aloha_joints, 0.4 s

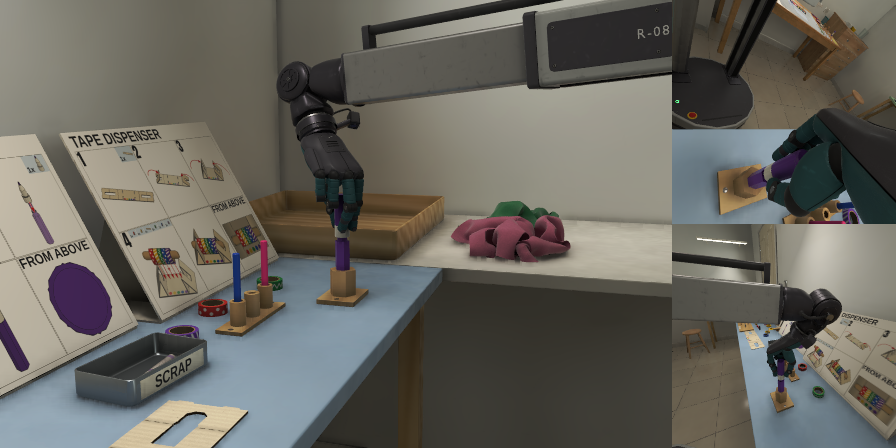R joints 27 84 263 18 -114 -149, 638 -256 924, 3 -2 -100, -57 82 -3, 19, tips 15 30 122, 24 64 123, 6 64 123, -8 32 78, -18 32 70. Torso joints 707. Base. Camera 516 857 1117, 12 -98 -17, -99 -12 -1
[0.470, 1.464, 0.263, 0.314, -1.997, -2.599, 0.20, 0.015, 0.030, 0.122, 0.024, 0.064, 0.123, 0.006, 0.064, 0.123, -0.008, 0.032, 0.078, -0.018, 0.032, 0.070, 0.707, 0.000, 0.000, 0.000]

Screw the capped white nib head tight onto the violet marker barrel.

[0.470, 1.464, 0.263, 0.314, -1.996, -2.599, 0.01, 0.016, 0.046, 0.116, 0.023, 0.056, 0.121, 0.006, 0.056, 0.120, -0.008, 0.030, 0.073, -0.016, 0.031, 0.065, 0.707, 0.000, 0.000, 0.000]
